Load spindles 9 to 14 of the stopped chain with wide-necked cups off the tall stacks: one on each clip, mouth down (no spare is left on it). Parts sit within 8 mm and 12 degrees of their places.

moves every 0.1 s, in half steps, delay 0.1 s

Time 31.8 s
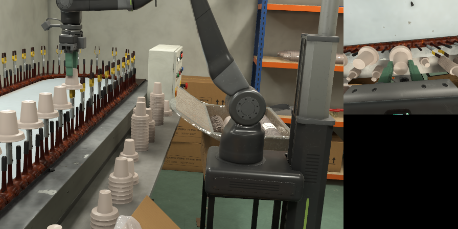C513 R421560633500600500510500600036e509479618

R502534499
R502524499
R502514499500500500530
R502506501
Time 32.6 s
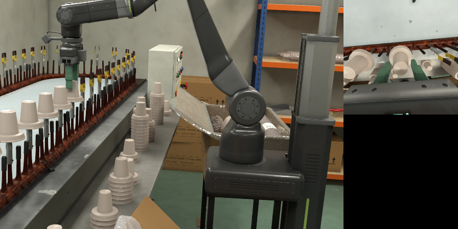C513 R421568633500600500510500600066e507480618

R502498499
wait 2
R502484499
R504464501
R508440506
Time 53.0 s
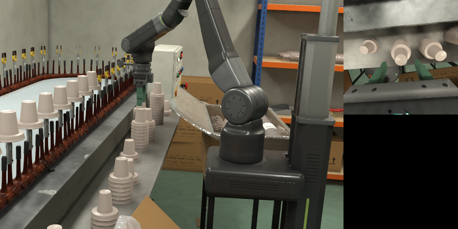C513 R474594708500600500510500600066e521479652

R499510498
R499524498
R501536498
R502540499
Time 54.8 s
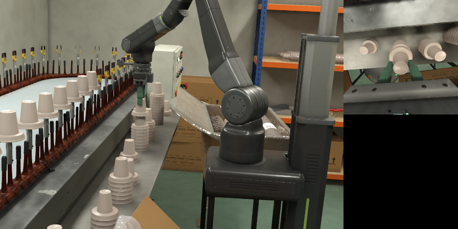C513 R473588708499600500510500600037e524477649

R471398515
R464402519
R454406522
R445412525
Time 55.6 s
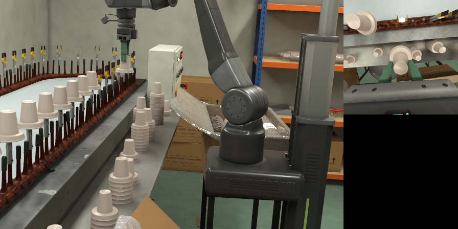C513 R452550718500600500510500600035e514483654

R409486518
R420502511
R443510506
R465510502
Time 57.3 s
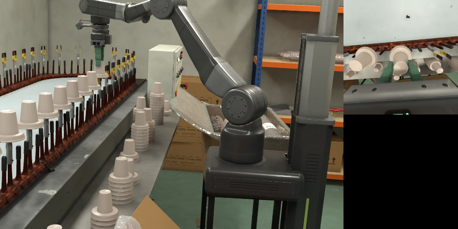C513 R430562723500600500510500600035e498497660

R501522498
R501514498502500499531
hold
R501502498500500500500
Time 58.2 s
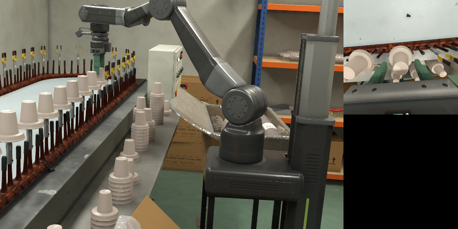C513 R430567723500600500510500600066e498497660

R503484497
R503468497
R507446496
R513428496
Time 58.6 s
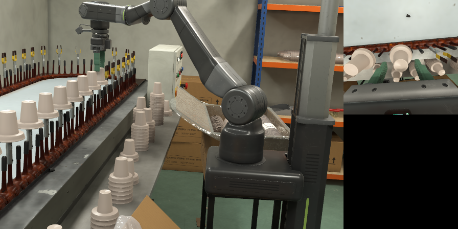C513 R430561723500600500510500600066e498496660

R534422496
R555428494
R564446492
R562468490
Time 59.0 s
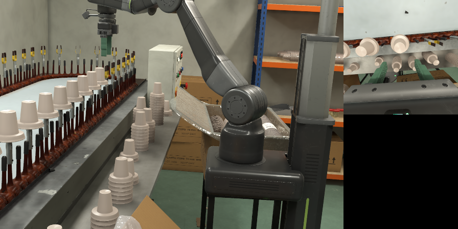C513 R440547722500600500510500600066e507489657

R548486492
R530494495
R515496496
hold
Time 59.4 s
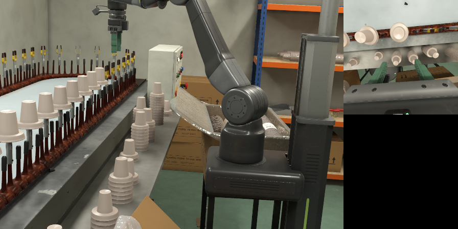C513 R447545721500600500510500600066e512484655

hold
hold
hold
hold
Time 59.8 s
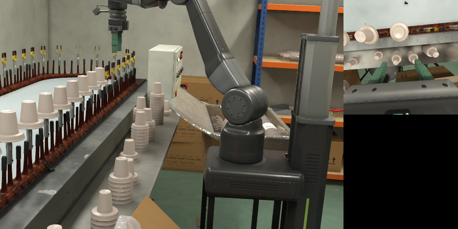C513 R447545721500600500510500600066e512484655

hold
hold
hold
hold
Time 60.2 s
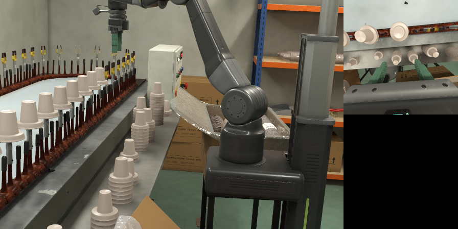C513 R447545721500600500510500600066e512484655

done
